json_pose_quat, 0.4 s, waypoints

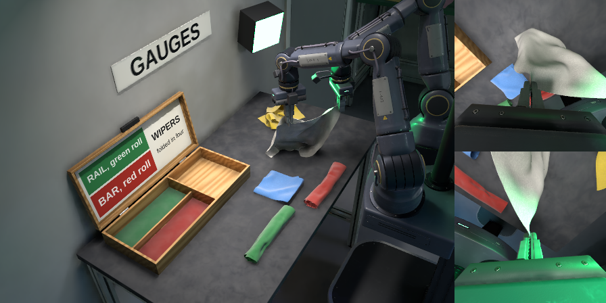R 357 -109 203, -8 -9 -99, 67 -74 1, 2. L 489 48 205, -7 7 -100, -65 -76 0, 2. Base. Camera -94 1193 1068, 48 -63 -62, -82 -56 -7
{"right": {"position": [0.357, -0.109, 0.203], "rotation": [0.027, 0.931, 0.360, -0.051], "gripper": 0.002}, "left": {"position": [0.489, 0.048, 0.205], "rotation": [0.018, -0.938, 0.344, 0.046], "gripper": 0.002}, "base": [0.000, 0.000, 0.000]}

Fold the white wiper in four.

{"right": {"position": [0.349, -0.103, 0.260], "rotation": [0.032, 0.929, 0.360, -0.078], "gripper": 0.000}, "left": {"position": [0.496, 0.047, 0.261], "rotation": [0.034, -0.922, 0.378, 0.071], "gripper": 0.000}}
